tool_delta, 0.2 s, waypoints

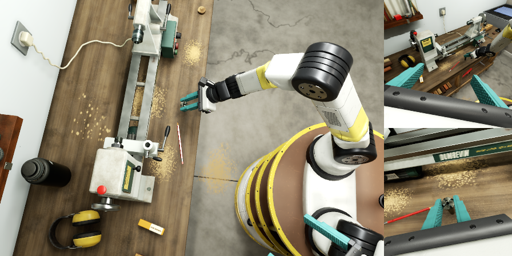R -28 1100 388, -70 71 -1, -1 0 100, 26. L 214 671 -67, -61 58 54, 75 20 63, 110. Camera 1176, 0 97 26, 100 0 0

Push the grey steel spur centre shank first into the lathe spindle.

R515499488506500507474 L500500500500500500500
